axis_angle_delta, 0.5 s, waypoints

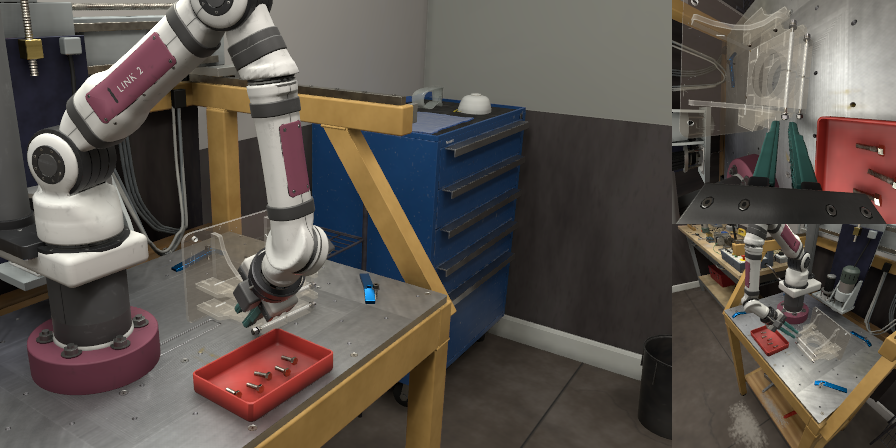R 166 -127 46, 32 66 -68, -7 -70 -71, 13. Camera -449 -737 483, 76 56 -33, 59 -81 1

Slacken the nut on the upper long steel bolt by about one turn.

position: 0.2 -0.2 -0.2; rotation: 0.99 -0.02 0.13 29.9
